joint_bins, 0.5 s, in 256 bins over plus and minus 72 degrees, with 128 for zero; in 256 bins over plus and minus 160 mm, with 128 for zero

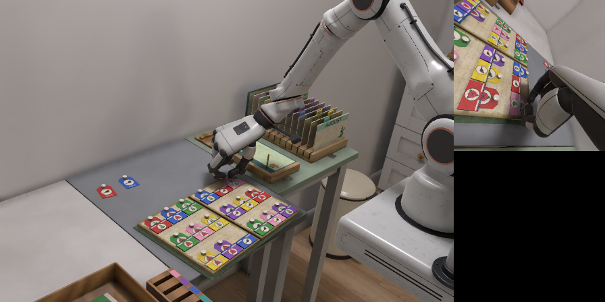R joints 10 46 104 -92 -47 40, 644 43 20, 21 1 -98, 29 95 7, 0, tips 24 52 154, 26 80 157, 9 64 89, -15 61 79, -31 60 72. Torso joints 583. Base. Camera -253 1001 825, 60 -64 -48, -69 -72 9

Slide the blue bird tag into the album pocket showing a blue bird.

123 127 124 127 130 136 8 128 126 128 127 131 128 128 127 136 129 124 135 128 126 132 128 128 128 128
